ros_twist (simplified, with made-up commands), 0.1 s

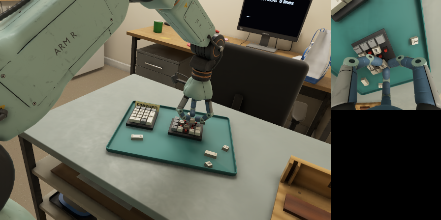R -122 -615 43, 0 0 -100, -60 -80 0, 15, tips 0 -17 133, 11 7 131, -14 9 133. Base. Camera -318 62 468, 35 -79 -50, -88 -46 12

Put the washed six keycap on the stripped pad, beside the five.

twist: {linear: {x: 0.024, y: 0.007, z: -0.002}, angular: {x: 0.00, y: 0.01, z: -0.44}}
gripper: {position: 0.011}
thumb: {thumb_x: 0.000, thumb_y: 0.000, thumb_z: 0.000}
index: {index_x: 0.000, index_y: 0.000, index_z: 0.000}
middle: {middle_x: 0.000, middle_y: 0.000, middle_z: 0.000}
cmd_vel: {linear: {x: 0.000, y: 0.000}, angular: {z: 0.00}}
